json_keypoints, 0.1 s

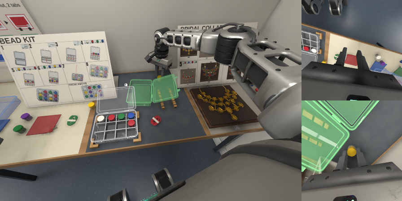R 586 -291 37, 0 0 -100, 87 50 0, 27. L 350 283 172, 0 0 -100, 20 98 0, 31. Base. Head -23 49. Camera 112 -31 429, 61 -26 -75, -39 -92 0
{"right": {"points": [585.6, -290.4, 156.6, 565.4, -302.6, 36.7, 605.7, -279.3, 36.5]}, "left": {"points": [349.9, 283.6, 291.9, 355.1, 307.9, 171.8, 345.1, 258.3, 172.1]}, "base": [0.0, 0.0, 0.000], "head": [-0.404, 0.849]}

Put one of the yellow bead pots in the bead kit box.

{"right": {"points": [585.6, -290.4, 167.6, 567.4, -301.4, 47.7, 603.7, -280.5, 47.6]}, "left": {"points": [349.9, 283.6, 291.7, 355.0, 307.8, 171.6, 345.1, 258.2, 171.8]}, "base": [-0.1, 0.0, 0.000]}
